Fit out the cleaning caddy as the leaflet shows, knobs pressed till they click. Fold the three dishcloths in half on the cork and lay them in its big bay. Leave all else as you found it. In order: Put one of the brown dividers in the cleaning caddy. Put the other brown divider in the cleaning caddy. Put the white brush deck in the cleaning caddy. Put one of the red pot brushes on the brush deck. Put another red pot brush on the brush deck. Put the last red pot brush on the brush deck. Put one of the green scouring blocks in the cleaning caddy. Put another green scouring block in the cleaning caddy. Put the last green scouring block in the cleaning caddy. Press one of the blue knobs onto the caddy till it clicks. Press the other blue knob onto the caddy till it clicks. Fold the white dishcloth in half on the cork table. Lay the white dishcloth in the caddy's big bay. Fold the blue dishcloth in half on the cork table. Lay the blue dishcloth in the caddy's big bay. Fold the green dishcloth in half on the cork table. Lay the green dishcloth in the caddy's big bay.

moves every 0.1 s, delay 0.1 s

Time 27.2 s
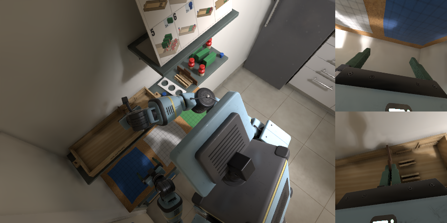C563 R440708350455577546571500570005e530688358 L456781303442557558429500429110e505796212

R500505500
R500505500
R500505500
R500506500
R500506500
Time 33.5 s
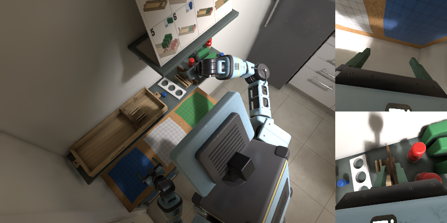C563 R516715419456577547573500568026e609706406 L456781303442557558429500429110e505796212

R500500500500500500474
hold
hold
hold
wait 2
R500495499
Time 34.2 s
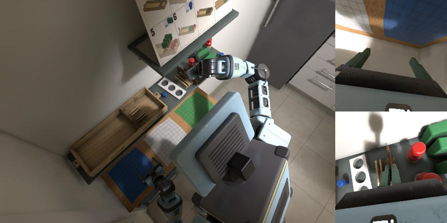C563 R516715419456577547573500568005e609706406 L456781303442557558429500429110e505796212

R500490499
R500487500
R500488500
R500488500
R499486499
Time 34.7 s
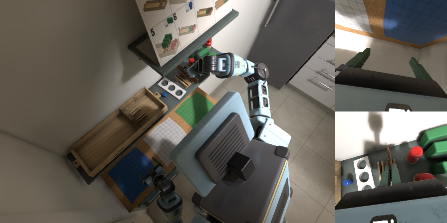C563 R516709419456577547573500568005e607703406 L456781303442557558429500429110e505796212

R496477496
R491470491
R481478483
R472492476
R467499473e468488495
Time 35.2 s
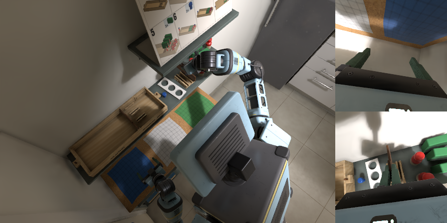C563 R509699412456577547573500568005e595697405 L456781303442557558429500429110e505796212

R467500472500499500500e467488493
R467500471e467490492
R467500472500499500500e465491490
R467500472500499500500e466490488
R467500472
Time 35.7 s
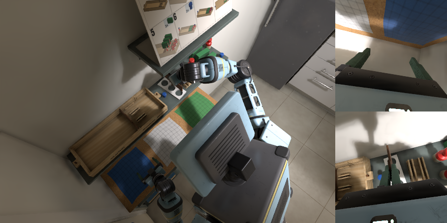C563 R491699397456577546572500569005e577692400 L456781303442557558429500429110e505796212

R467499471
R467499471500499500500
R467500472
R467500472
R467500472500499501500
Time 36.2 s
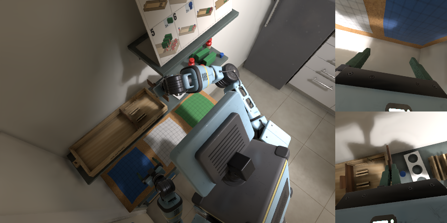C563 R473699381456577546572500570005e559688390 L456781303442557558429500429110e505796212

R469500473
R476503478
R484507484
R487510488
R488510489
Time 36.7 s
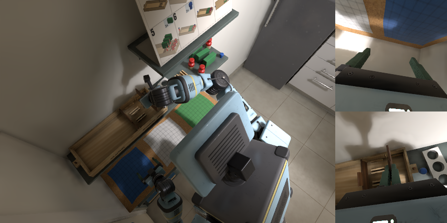C563 R461701370455577546571500570005e548687381 L456781303442557558429500429110e505796212

R493506493
R498502497
hold
hold
hold
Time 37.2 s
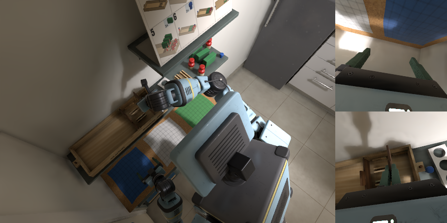C563 R459703369455577546571500570005e546688380 L456781303442557558429500429110e505796212

R500500501
R501502501500499499500
R501504501
R500505500
R500505500
R500506500
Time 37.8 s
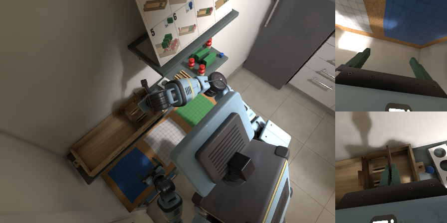C563 R459704369455577545571500571005e546689380 L456781303442557558429500429110e505796212

R500500500
hold
hold
hold
hold
hold
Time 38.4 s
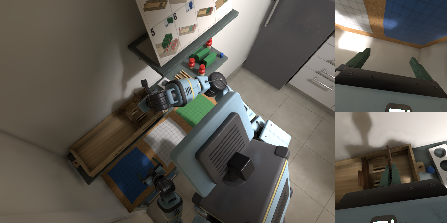C563 R459704369455577545571500571005e546689380 L456781303442557558429500429110e505796212

hold
R499499500500501501500
R498500500
R499503500
R500505500
R500506500
R500507500
